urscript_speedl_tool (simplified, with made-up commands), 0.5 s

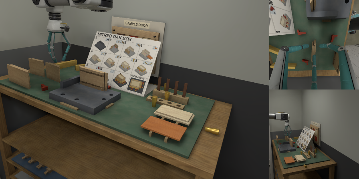R -390 314 1094, 0 100 0, -87 -1 -49, 46, tips 0 -29 199, 25 15 199, -25 15 199. Base. Camera 456, 3 39 92, 100 -8 0

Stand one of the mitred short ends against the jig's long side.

speedl(in_tool([-0.051, 0.023, 0.010, 0.01, 0.02, -0.64]), a=5)
rq_move(188)
set_thumb([0.000, 0.000, 0.000])
set_index([0.000, 0.000, 0.000])
set_middle([0.000, 0.000, 0.000])
set_base([0.000, 0.000, 0.000])
